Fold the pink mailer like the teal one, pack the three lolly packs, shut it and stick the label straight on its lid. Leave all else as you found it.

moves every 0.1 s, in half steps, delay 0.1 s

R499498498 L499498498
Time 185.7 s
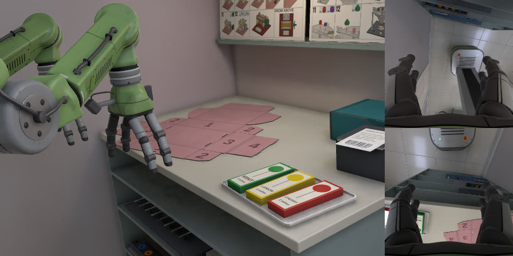C517 R466578456500600500434500575126t518426647i518574647m482574647r482426647e438535387 L411578512500600500566500425126t518574647i518426647m482426647r482574647e368531450

hold
Re500498500 Le501512502
hold
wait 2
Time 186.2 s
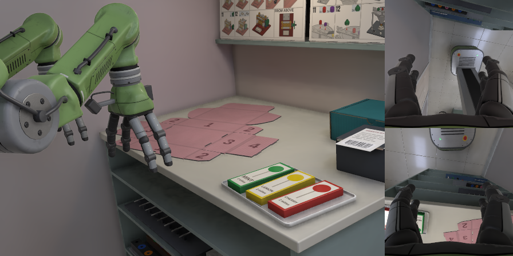C517 R466578456500600500434500575126t518426647i518574647m482574647r482426647e438535387 L411578512500600500566500425126t518574647i518426647m482426647r482574647e368533451

hold
B503501498
B512503494
B524505488
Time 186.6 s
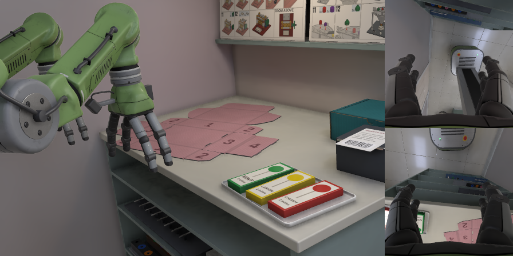C517 R467577456500600500434500575126t518426647i518574647m482574647r482426647e439535388 L412577513500600500566500425126t518574647i518426647m482426647r482574647e370533452

B535507483
B544509479
B550510476
B552511475
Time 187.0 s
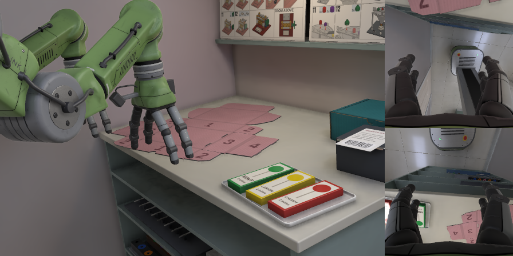C517 R484578468500600500440500580126t518426647i518574647m482574647r482426647e449535400 L434578528500600500560500420126t518574647i518426647m482426647r482574647e385533468

B551510475
B547509477
B541508480
B531507484
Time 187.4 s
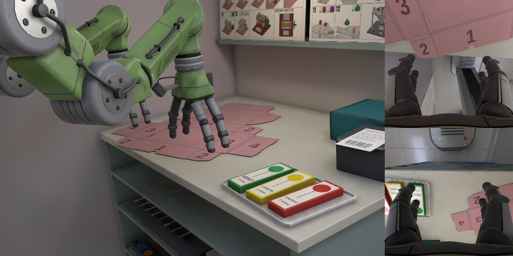C517 R500578477500600500445500583126t518426647i518574647m482574647r482426647e462535411 L453578540500600500555500417126t518574647i518426647m482426647r482574647e402533484

B520504490
B509502496
hold
hold
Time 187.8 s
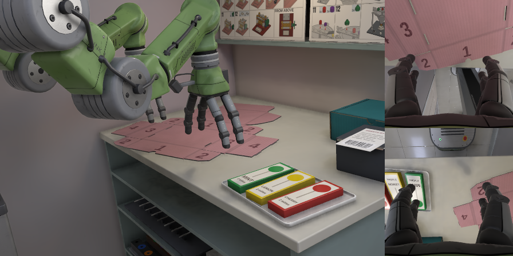C517 R504578479500600500446500584126t518426647i518574647m482574647r482426647e465535414 L459578543500600500554500416126t518574647i518426647m482426647r482574647e407533488

hold
hold
hold
hold
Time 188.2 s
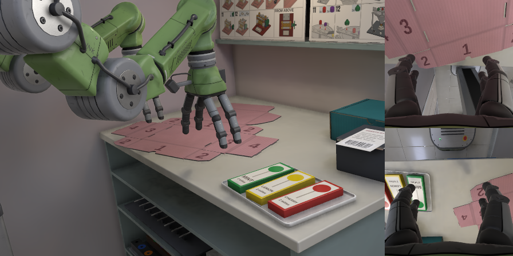C517 R504577478500600500446500584126t518426647i518574647m482574647r482426647e466535415 L458577542500600500554500416126t518574647i518426647m482426647r482574647e407533489

hold
hold
hold
R498498497 E499500
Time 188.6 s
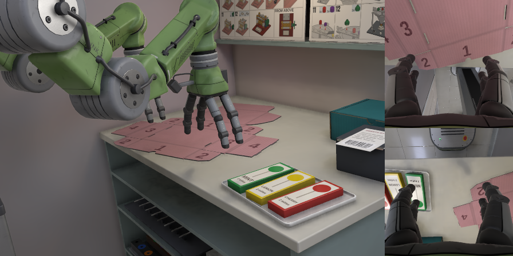C517 R504578479500600500446500584126t518426647i518574647m482574647r482426647e466535415 L459578543500600500554500416126t518574647i518426647m482426647r482574647e407533489

E484499
E459497
E436496
E430496
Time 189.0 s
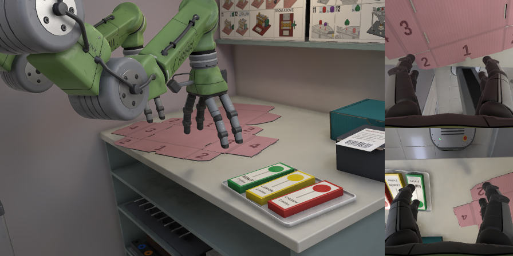C517 R504578479500600500446500584126t518426647i518574647m482574647r482426647e466535415 L459578543500600500554500416126t518574647i518426647m482426647r482574647e407533489

E446497
hold
hold
hold
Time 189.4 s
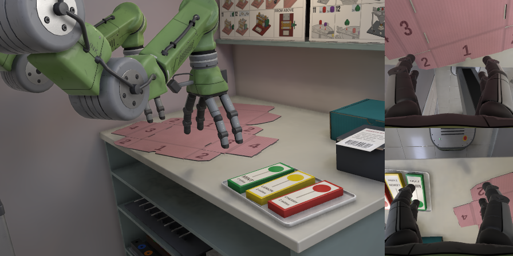C517 R504578479500600500446500584126t518426647i518574647m482574647r482426647e466535415 L459578543500600500554500416126t518574647i518426647m482426647r482574647e407533489

hold
hold
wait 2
L499498497
L505500496499500497500
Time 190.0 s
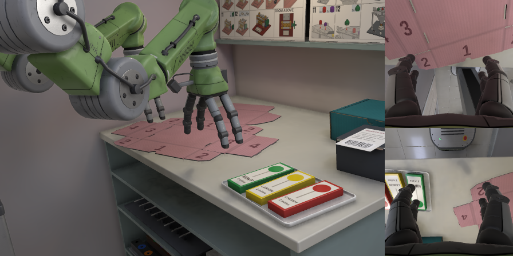C517 R504578479500600500446500584126t518426647i518574647m482574647r482426647e466535415 L459578543500600500554500416126t518574647i518426647m482426647r482574647e407533489

L512502494497502493500
L520502492497502491500
L527502492497502486500
L535502488495504482500
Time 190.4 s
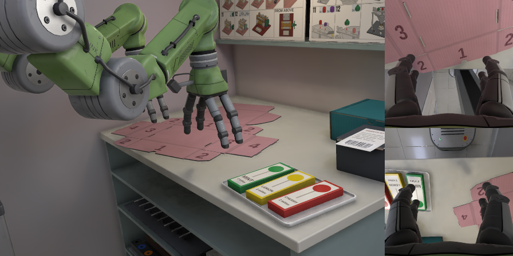C517 R504578479500600500446500584126t518426647i518574647m482574647r482426647e466535415 L464578541507600498552495415126t518574647i518426647m482426647r482574647e407534489

L542502485493506478500e498500499
L551502486494506474500e498500499
L558498486496504471500e497502498
L562494487497504466500e497504498
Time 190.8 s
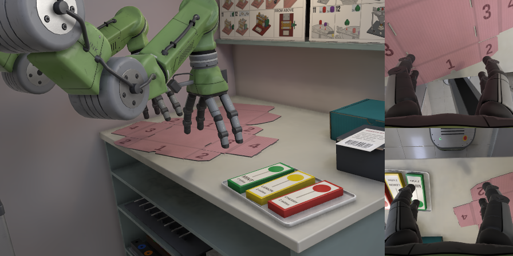C517 R504578479500600500446500584126t518426647i518574647m482574647r482426647e466535415 L477579538527596493546480413126t518574647i518426647m482426647r482574647e407534489

L568490489496504463500e497502498
L573484492497504459500e498504499
L577476494499502456500e497504498
L578468500503500453500e497504498
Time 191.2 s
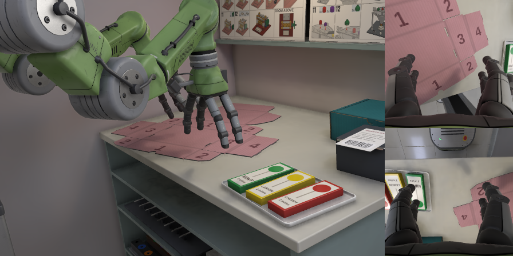C517 R504578479500600500446500584126t518426647i518574647m482574647r482426647e466535415 L495574537554583490536466413126t518574647i518426647m482426647r482574647e407534489

L576460509504498452500e497504498
L574454517508496450500e497506498
L568448525511492449500e495506497
L563442536513486449500e496506495
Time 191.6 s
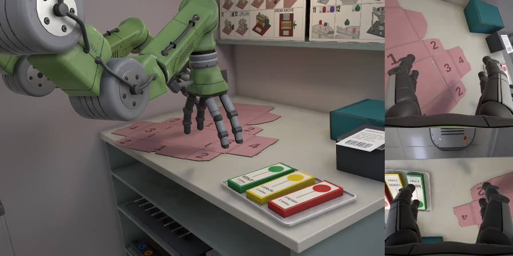C517 R504578479500600500446500584126t518426647i518574647m482574647r482426647e466535415 L509565541578563495526461412126t518574647i518426647m482426647r482574647e407535489

L552438548515480450500e497506498
Re500498500 L539434556518476449500e497510498
L525434566520472453500e497508498
Re500496500 L511434576521466456500e497508498
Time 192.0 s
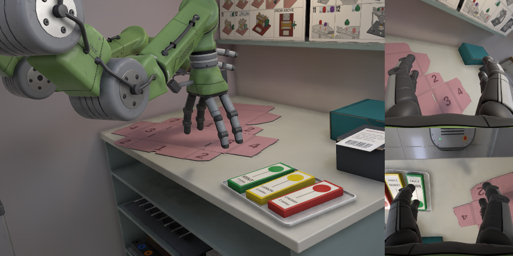C517 R504578479500600500446500584126t518426647i518574647m482574647r482426647e466535415 L520549556594527519528463412126t518574647i518426647m482426647r482574647e407537489

L497438583519460458500
L483442585516454460500
L468446585512450462500e500506500
L457454584505448465500
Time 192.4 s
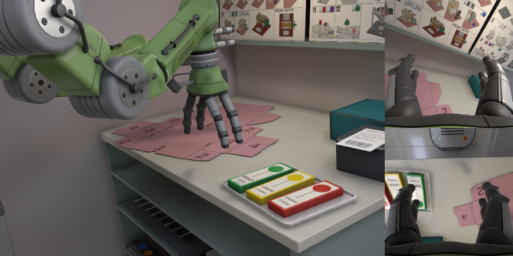C517 R504578479500600500446500584126t518426647i518574647m482574647r482426647e466534415 L515536576586497551546460421126t518574647i518426647m482426647r482574647e407539489

L444470581495446465500
L439486575488446465500
Re500498500 L435506567478446468500e507514507
L433528558467446470500
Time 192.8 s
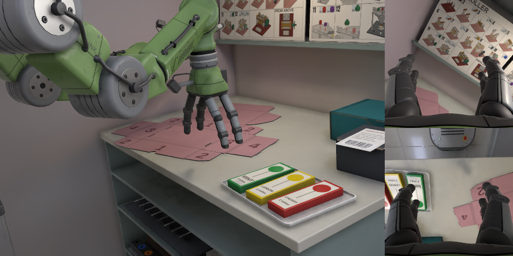C517 R504578479500600500446500584126t518426647i518574647m482574647r482426647e466534415 L501535593558488581560439448126t518574647i518426647m482426647r482574647e408542490

L437554546459450474500
L443568534456454479500
L450578519453456487500
L459582506451460493500
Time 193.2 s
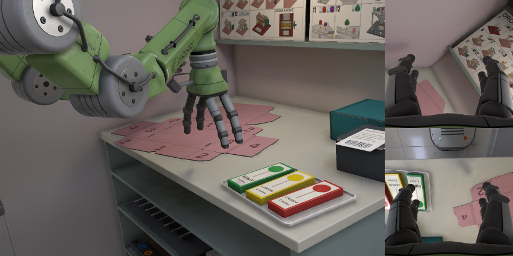C517 R504578479500600500446500584126t518426647i518574647m482574647r482426647e466534415 L490548600531508595561422487126t518574647i518426647m482426647r482574647e411540492

L469580496451466500500
L482568488453474509500
L492552480454482514500
L500540476455490515500
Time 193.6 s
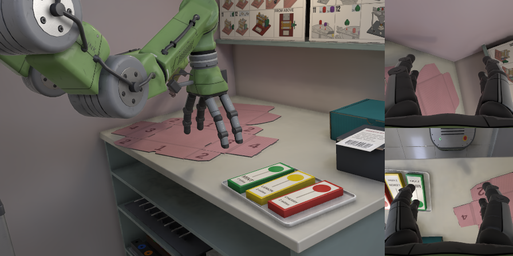C517 R504578479500600500446500584126t518426647i518574647m482574647r482426647e466534415 L485565598510542590564428526126t518574647i518426647m482426647r482574647e416536495

L506526473459498518500
L513512470461504517500
L518502471464508517500
L519494472468512515500
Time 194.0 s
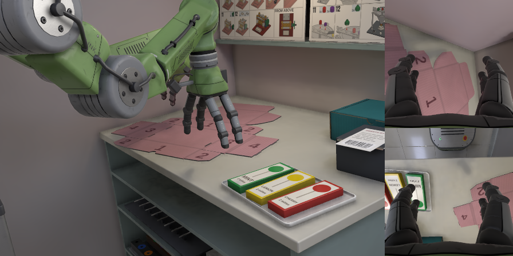C517 R504578479500600500446500584126t518426647i518574647m482574647r482426647e465534415 L488569590505569572574449544126t518574647i518426647m482426647r482574647e422531499

L522488471470516511500
L523486474474516509500
L521484476478516507500
L519484476482516505500
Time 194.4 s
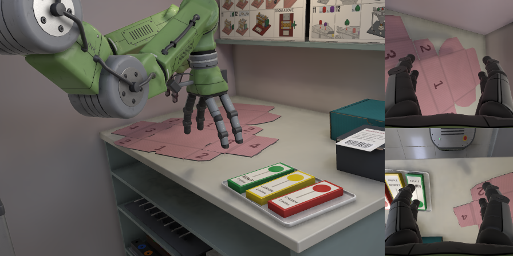C517 R504578479500600500446500584126t518426647i518574647m482574647r482426647e465534415 L493567584508581558582462542126t518574647i518426647m482426647r482574647e426526503

L516484480485514504500
L514486483488512504500
L512488486490510500500
L508492488493506500500
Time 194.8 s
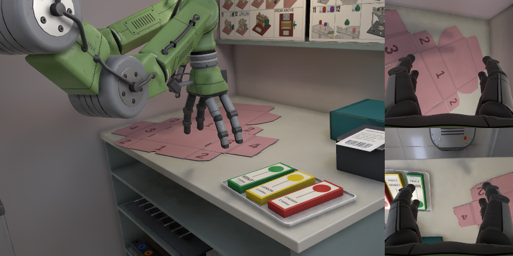C517 R504578479500600500446500584126t518426647i518574647m482574647r482426647e465534415 L497565581511586550586467538126t518574647i518426647m482426647r482574647e428523504

L505494493497504501500
hold
L499498497
hold
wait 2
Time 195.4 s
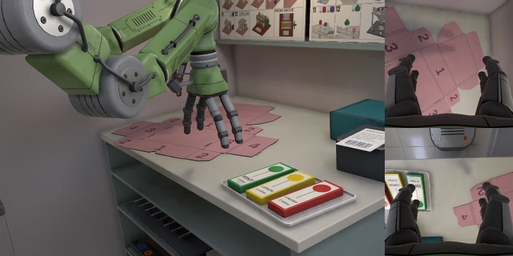C517 R504578479500600500446500584126t518426647i518574647m482574647r482426647e465534415 L497564580511586549587468538126t518574647i518426647m482426647r482574647e429522504

hold
L497498498
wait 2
L498498496
R498508499e502508501 L498506496e502508501
R498522499e502524501 L499522497e502522501
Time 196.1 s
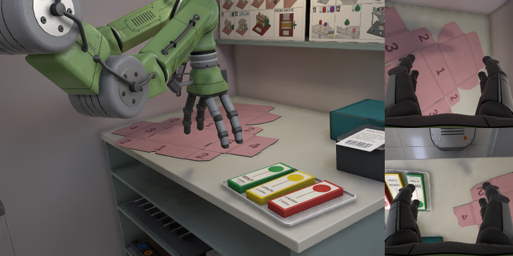C517 R504579479500600500446500584126t518426647i518574647m482574647r482426647e465534415 L497566580511586549587468538126t518574647i518426647m482426647r482574647e429523504

R499536497e500538500 L498536499e502536501
R499542497e500542500 L498540499e502542501
R498538499e502540501 L498536499e502540501
R498524499e502528501 L498524499e502528501
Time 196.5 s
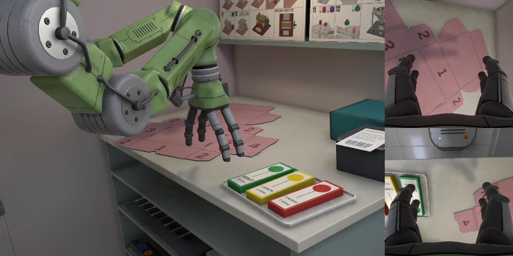C517 R504588479500600500446500584126t518426647i518574647m482574647r482426647e465543414 L497574580511586549587468538126t518574647i518426647m482426647r482574647e429531504

hold
hold
hold
hold
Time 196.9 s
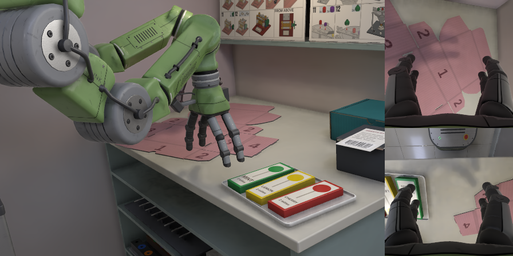C517 R504588479500600500446500584126t518426647i518574647m482574647r482426647e465544414 L497575580511586549587468538126t518574647i518426647m482426647r482574647e429533504

hold
hold
hold
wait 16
R512500540507500493500t500504500i500496500m500496500r500504500 L498506513t500496500i500505500m500505500r500495500
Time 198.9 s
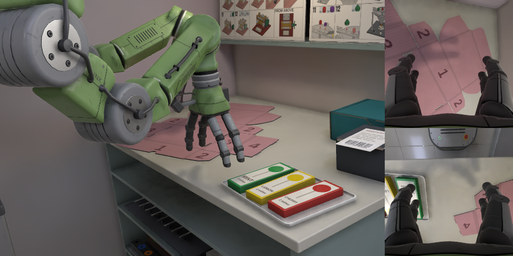C517 R504588480501600500446500584126t518426647i518573647m482573647r482426647e465544415 L497575581511586549587468537126t518574647i518426647m482426647r482574647e429533504

R523500579515500489500t500510500i500490500m500490500r500510500 L496512527t500490500i500510500m500510500r500490500
R529500595517502485500t500512500i500489500m500489500r500511500 L496514534498500499500t500488500i500512500m500512500r500488500
R531500596519502484500t500510500i500489500m500489500r500511500 L497514537t500490500i500511500m500511500r500489500
R529500595520500485500t500507500i500491500m500491500r500509500 L496514534t500493500i500504500m500504500r500496500
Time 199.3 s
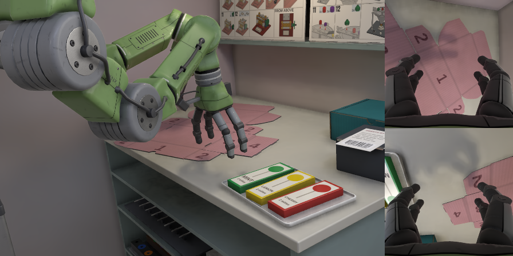C517 R510589498510599511447496585106t518439647i518561647m482561647r482439647e470547425 L497578587511587548587468538106t518561647i518439647m482439647r482561647e430533508

R527498591520500485500t500505500i500496500m500496500r500504500 L495512533t500495500i500504500m500504500r500496500
R527498591520502485500t500501500i500500499m500500499r500500499 L494512530t500500501i500505501m500505501r500495501
R527500591520502485500t500504501i500486501m500486501r500514501 L494512530t500491501i500524500m500524500r500476500
R529500592520500485500t500498500i500499500m500499500r500501500 L496512531t500500499i500502499m500502499r500498499
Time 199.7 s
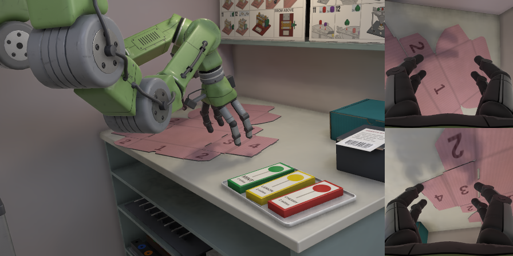C517 R518589521522594525447490584091t518444648i518551647m482551647r482449647e473546435 L496582596511587548587468538084t518553648i518454648m482454648r482546648e432533512

R529500592520500485500t500501500i500497500m500497500r500503500 L496512534t500495500i500506500m500506500r500494500
R529500592520502485500t500500499i500505499m500505499r500495499 L497514532t500503499i500490499m500490499r500510499
R527500591520502485500 L496514531
R527500591521500483500 L495512533
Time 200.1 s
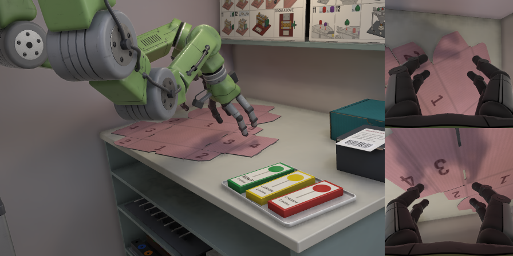C517 R524589543532587537446485583094t518444647i518555647m482555647r482445647e476543446 L495585604511587548587468538093t518555647i518446647m482446647r482554647e434533517

R527502591521500483500 L496512531
R526502589520500485500 L496510531
R526500589520500485500 L496512531
R528502590520502485500 L497512532
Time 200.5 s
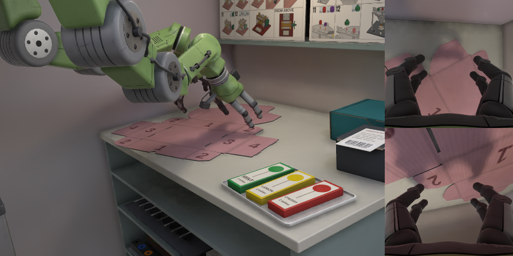C517 R531590563542577548444480581095t518444647i518555647m482555647r482445647e479537458 L494589611511587548587468538095t518556647i518445646m482445646r482555646e436532522

R527504584519502486500 L497514529
R514514551511500491500 L499522516
R503524514505498496500 L498528503
R499520494 L496518495
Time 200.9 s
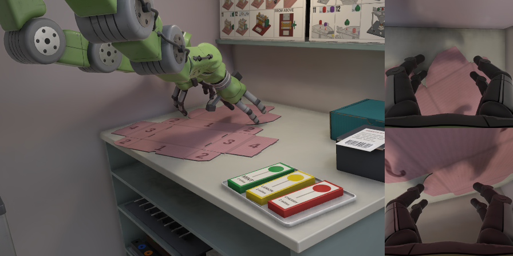C517 R534593573546571553443478579095t518445646i518555647m482555647r482445647e481527469 L494593615511587548587468538095t518556647i518445646m482446646r482555646e438532525

hold
Lm500498501
Lm500496501
R497506498 L502508494
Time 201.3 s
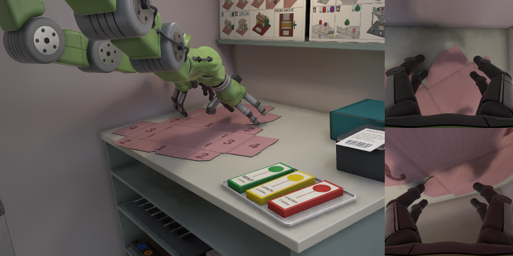C517 R534593573546571553443478579094t518445647i518555647m482555647r482445647e481527469 L494593615511587549587468538095t518556647i518445646m482447647r482555646e438532525

R481502499t501498500 L511504476m500496500
R466498496t502499500 L519500458m500496500
R473496476 L520500453m500495500
R486498457 L514500459
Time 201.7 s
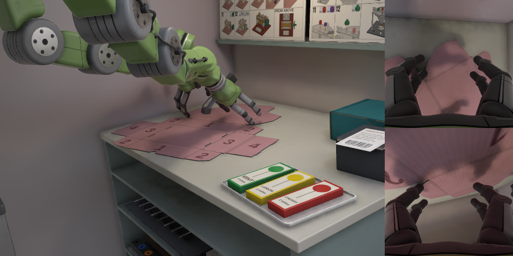C517 R529593572546571553443478579095t519444647i518555647m482555647r482445647e478531466 L497592609511587548587468538095t518556647i518445646m482445647r482555646e438533522

R490500444 L510500464
R488500443 L508500467
R486500447 L509500470
R485500448t500499500 L508502471
